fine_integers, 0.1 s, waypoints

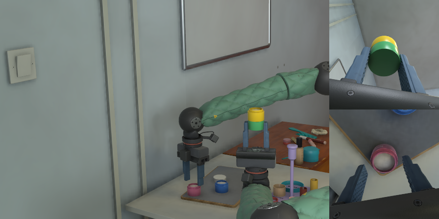R 871 312 62, 0 0 -100, -99 14 0, 57. L 589 361 305, 0 0 100, -88 -48 0, 44. Camera -227 1612 717, 67 -71 -23, -74 -68 -4
87093,31189,6214,-20639,23669,-23,5679,58910,36129,30538,-3,21,20701,4400

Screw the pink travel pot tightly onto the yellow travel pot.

87199,31303,3800,-20458,23812,72,5677,58939,36127,30475,-10,2,20857,4022
